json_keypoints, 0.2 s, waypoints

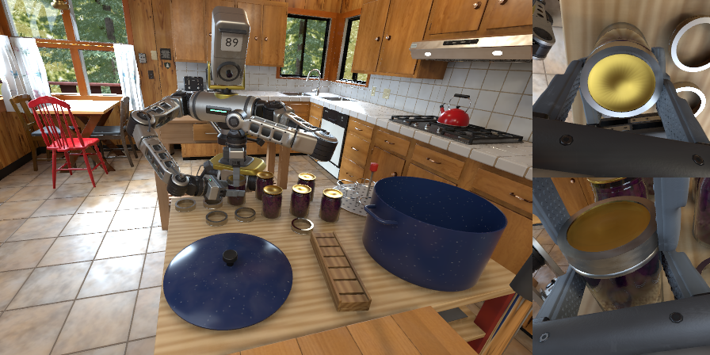R 302 176 58, -72 65 -25, 67 74 0, 67. L 304 174 99, 0 0 -100, 90 45 0, 70. Base. Camera 1068 542 482, -87 -29 -41, -34 94 5
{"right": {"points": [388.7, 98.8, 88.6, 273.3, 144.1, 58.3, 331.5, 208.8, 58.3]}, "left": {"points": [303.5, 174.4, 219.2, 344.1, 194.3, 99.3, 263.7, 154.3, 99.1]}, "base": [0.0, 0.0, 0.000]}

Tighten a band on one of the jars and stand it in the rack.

{"right": {"points": [389.7, 99.2, 87.9, 278.0, 147.9, 57.3, 326.8, 203.5, 57.3]}, "left": {"points": [302.8, 174.6, 218.4, 339.1, 189.9, 98.5, 267.3, 159.0, 98.3]}, "base": [0.0, 0.1, 0.000]}
